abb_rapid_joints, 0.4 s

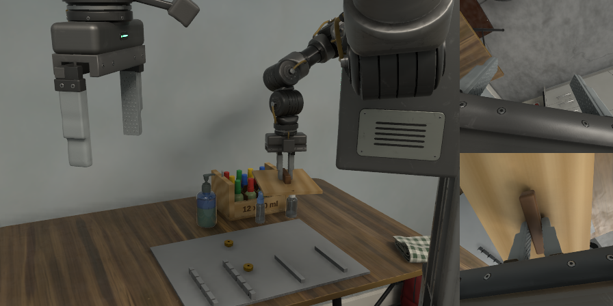R joints 71 80 -103 129 -65 -18 25, 280 -437 960, -3 6 -100, -94 -33 1, 18. L joints -7 136 11 125 -60 36 142, 367 445 1301, 0 0 -100, 0 100 0, 110. Torso joints 890. Base. Camera 124 914 1441, 22 -93 -29, -97 -23 0
T_ROB_R: MoveAbsJ [70.9,79.8,-102.9,129.1,-64.9,-18.3,25.3], vmax, fine, tool0;
T_ROB_R: g_MoveTo 17.5;
T_ROB_L: MoveAbsJ [-7.1,135.9,10.9,124.7,-60.4,36.2,142.1], vmax, fine, tool0;
T_ROB_L: g_MoveTo 110.0;
Set_torso [890.3];
Set_base [0.0,0.0,0.0];

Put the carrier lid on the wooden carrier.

T_ROB_R: MoveAbsJ [71.8,82.2,-100.2,117.6,-64.3,-12.3,31.0], vmax, fine, tool0;
T_ROB_R: g_MoveTo 0.0;
T_ROB_L: MoveAbsJ [-7.0,135.8,10.8,124.7,-60.5,36.2,142.1], vmax, fine, tool0;
